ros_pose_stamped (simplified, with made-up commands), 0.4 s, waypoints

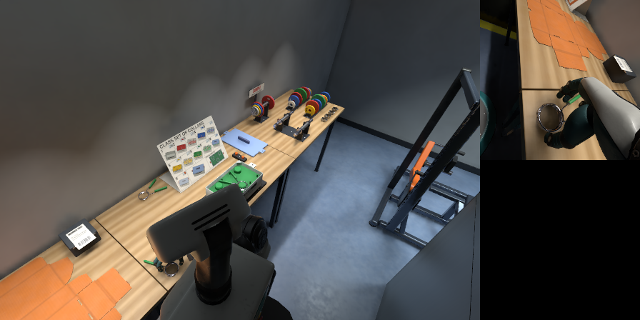R 324 -180 42, -2 5 -100, 71 70 2, 67, tips 15 5 124, 24 88 125, 6 88 125, -10 40 66, -22 39 59. Base. Camera -125 169 1099, 32 -69 -65, -89 -46 5
pose: {position: {x: 0.3242, y: -0.1798, z: 0.0421}, orientation: {x: -0.385, y: -0.922, z: -0.017, w: 0.020}}
gripper: {position: 0.0674}
thumb: {thumb_x: 0.0149, thumb_y: 0.0054, thumb_z: 0.1244}
index: {index_x: 0.0236, index_y: 0.0878, index_z: 0.1253}
middle: {middle_x: 0.0064, middle_y: 0.0879, middle_z: 0.1254}
ring: {ring_x: -0.0100, ring_y: 0.0402, ring_z: 0.0660}
little: {little_x: -0.0216, little_y: 0.0395, little_z: 0.0594}
base: {forward: 0.0000, left: 0.0000, turn_left: 0.000}

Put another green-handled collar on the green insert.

pose: {position: {x: 0.3234, y: -0.1776, z: 0.0166}, orientation: {x: -0.385, y: -0.922, z: -0.017, w: 0.020}}
gripper: {position: 0.0679}
thumb: {thumb_x: 0.0150, thumb_y: 0.0050, thumb_z: 0.1244}
index: {index_x: 0.0233, index_y: 0.0881, index_z: 0.1253}
middle: {middle_x: 0.0064, middle_y: 0.0883, middle_z: 0.1254}
ring: {ring_x: -0.0101, ring_y: 0.0403, ring_z: 0.0654}
little: {little_x: -0.0213, little_y: 0.0394, little_z: 0.0588}
base: {forward: 0.0000, left: -0.0001, turn_left: 0.000}
